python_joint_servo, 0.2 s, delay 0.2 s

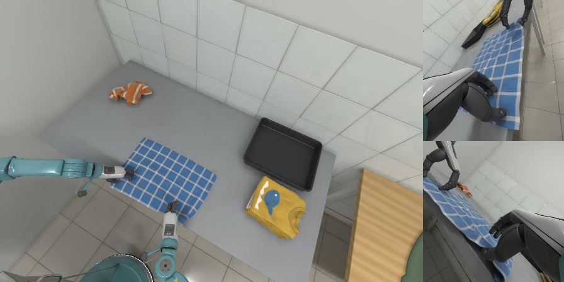R joints 70 60 -84 131 -12 -49 83, 542 -141 811, 53 23 -82, 75 33 57, 36, tips 15 21 124, 21 72 125, 4 72 125. L joints 94 49 -90 110 68 -50 21, 553 139 795, 0 0 -100, -71 71 0, 43, tips 15 -18 124, 21 -76 125, 5 -76 125. Torso joints 165. Base. Camera 473 -289 1692, 45 16 -88, 45 -89 7
right.servo_j([1.215, 1.045, -1.468, 2.288, -0.213, -0.851, 1.455])
right.gripper.move(0.036)
right.move_thumb(0.015, 0.021, 0.124)
right.move_index(0.021, 0.072, 0.125)
right.move_middle(0.004, 0.072, 0.125)
left.servo_j([1.645, 0.862, -1.563, 1.916, 1.182, -0.868, 0.367])
left.gripper.move(0.043)
left.move_thumb(0.015, -0.018, 0.124)
left.move_index(0.021, -0.076, 0.125)
left.move_middle(0.005, -0.076, 0.125)
torso.move(0.165)
base.move(0.000, 0.000, 0.000)

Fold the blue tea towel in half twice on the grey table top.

right.servo_j([1.199, 1.052, -1.469, 2.295, -0.231, -0.852, 1.463])
right.gripper.move(0.025)
right.move_thumb(0.015, 0.026, 0.124)
right.move_index(0.021, 0.066, 0.125)
right.move_middle(0.004, 0.065, 0.125)
left.servo_j([1.642, 0.860, -1.566, 1.912, 1.180, -0.867, 0.367])
left.move_thumb(0.015, -0.018, 0.125)
left.move_index(0.021, -0.077, 0.126)
left.move_middle(0.004, -0.076, 0.125)
